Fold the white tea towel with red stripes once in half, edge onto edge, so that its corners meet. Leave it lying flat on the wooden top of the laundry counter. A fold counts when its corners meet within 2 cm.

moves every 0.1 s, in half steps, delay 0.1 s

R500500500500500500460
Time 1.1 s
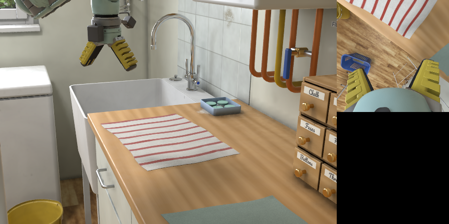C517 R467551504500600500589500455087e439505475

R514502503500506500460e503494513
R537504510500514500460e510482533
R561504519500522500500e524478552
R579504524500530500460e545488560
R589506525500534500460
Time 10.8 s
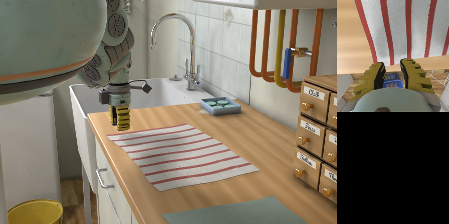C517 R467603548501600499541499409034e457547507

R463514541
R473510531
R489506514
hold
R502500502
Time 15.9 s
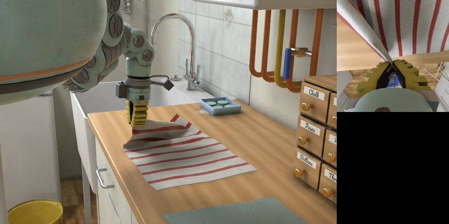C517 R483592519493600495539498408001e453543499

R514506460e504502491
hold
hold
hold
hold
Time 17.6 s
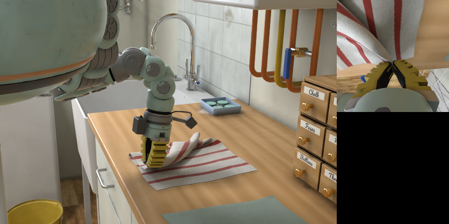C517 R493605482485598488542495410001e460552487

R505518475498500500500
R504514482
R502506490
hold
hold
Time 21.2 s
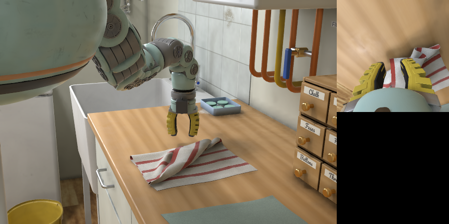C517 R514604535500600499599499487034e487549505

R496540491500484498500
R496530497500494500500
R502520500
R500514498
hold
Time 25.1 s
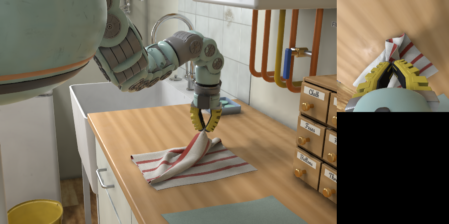C517 R529597525499600504597502474000e496548501

hold
hold
hold
hold
hold
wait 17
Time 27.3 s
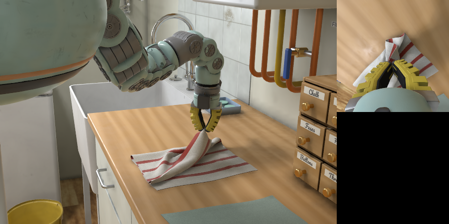C517 R529597525499600504597502474000e496548501

hold
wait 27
R513486488500512502500
R528472473504524503500
R549466461505538505500
R561472451507548507500e555474471
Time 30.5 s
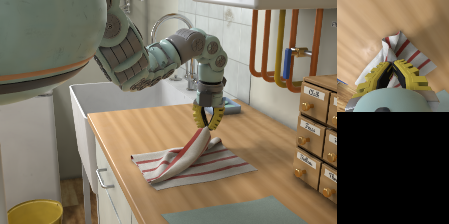C517 R532594522498600506594504466000e497547500

R569490445506554509500e565480460
R566510446506556511500
R562532449506556511500
R556546456506552511500
R547556463506546509500e552514435
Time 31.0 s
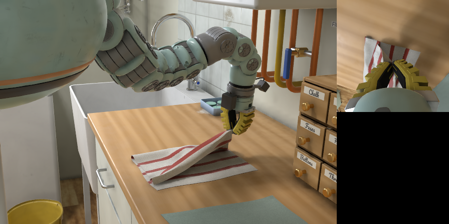C517 R549594508494599513566514426000e514545488

R537558471504538509500e544516444
R524550481505524505500e536514456
R517540485504512501500e523510468
R512528492e520508482
R507520495500500500500
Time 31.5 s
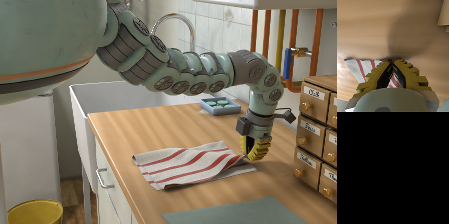C517 R558608500491598519540520411000e526549474

R505510497
hold
R500500502
hold
hold
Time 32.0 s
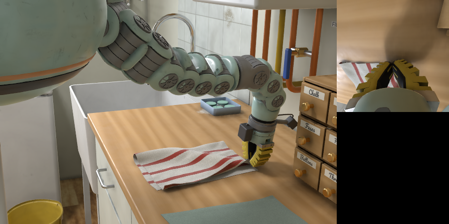C517 R559610500492598519540520411000e527549473

hold
hold
hold
hold
hold
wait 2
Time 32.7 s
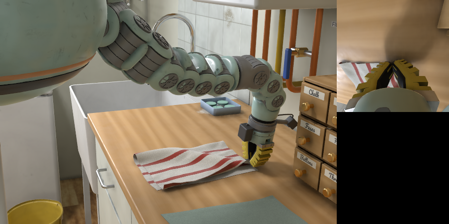C517 R559610500492598519540520411000e527549473

hold
hold
hold
hold
hold
hold
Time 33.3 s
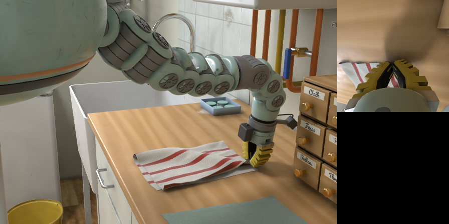C517 R559610500492598519540520411000e527549473

hold
hold
hold
hold
hold
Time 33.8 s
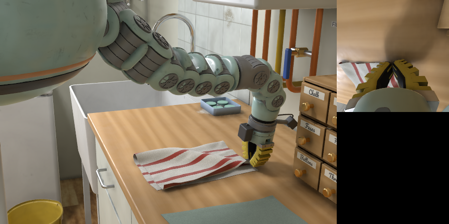C517 R559610500492598518540520411000e527549473

hold
hold
hold
hold
hold
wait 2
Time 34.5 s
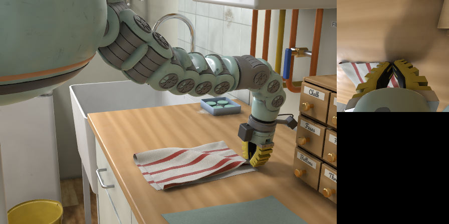C517 R559610500492598518540520411000e527549473

hold
hold
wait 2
R500500500500500500514
hold
hold
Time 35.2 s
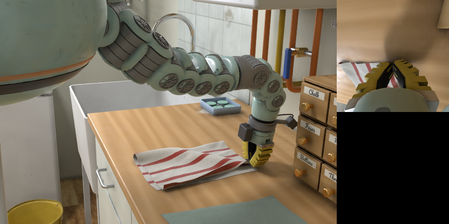C517 R559610500492598518540520411000e527549473

hold
hold
hold
R501500496498500500500
R505494487495500497500
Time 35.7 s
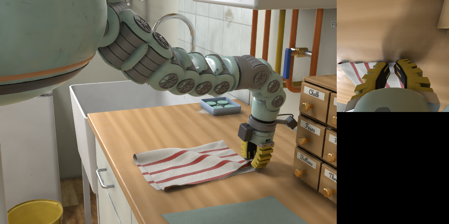C517 R559610500492598518540520411016e527549473

R509492477489500494500
R512498474482500490500
R514506474478500489500
R510514480481500492500
R507518485487500493500
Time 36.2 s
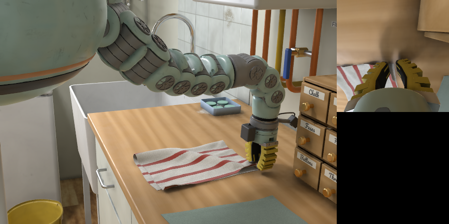C517 R562610494498600504541505409016e525549475

R503518495493500496500
R500514498
R500508500
R498504500
R498490498
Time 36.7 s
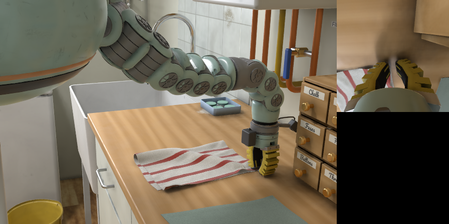C517 R562613493500600500541500409015e526550476

R496474499500500500516
R491458502
R478450506498498500500
R458454508
R439462510
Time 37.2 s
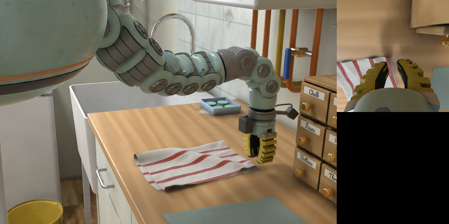C517 R559603493501600499542499409026e521549480

R425472509e418490548
R410484512
R397492513498500502500
R391498512
R389500512496500501500
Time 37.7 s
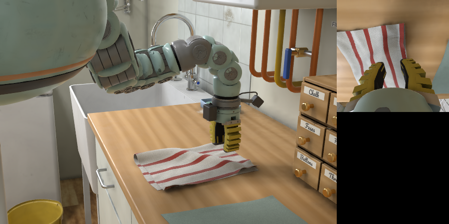C517 R533598496501600499541499409034e492547495

R391502512
R398502511e402510500
R398504511498500502500
R397504513
R400504512498500502500e413508476
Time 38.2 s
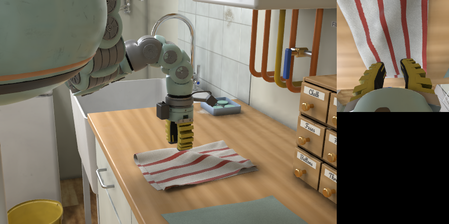C517 R507598499500600498541498409034e469548495

R408502510e423518466
R425502507e441512469
R442502506498500502500
R464502505
hold
